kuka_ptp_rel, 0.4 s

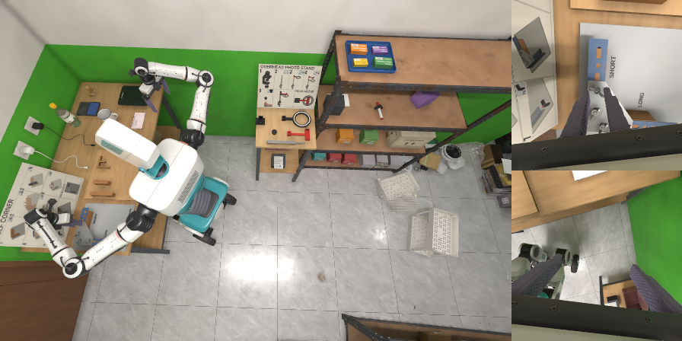R joints 147 71 -114 106 -64 114 -143, 349 -380 296, 0 0 -100, 0 -100 0, 128. L joints 79 66 -71 91 86 -99 -31, 473 415 98, 0 0 -100, -82 -57 0, 27. Torso joints 286. Base. Camera -484 158 1425, 14 -32 -94, -91 -42 1

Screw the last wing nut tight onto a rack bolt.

R: PTP_REL {A1 -0.06, A2 0.10, A3 -0.05, A4 0.13, A5 -0.08, A6 -0.10, A7 0.01}
L: PTP_REL {A1 -0.44, A2 0.09, A3 0.44, A4 -0.15, A5 0.03, A6 0.16, A7 50.58}
SET_torso({t1 1.0})
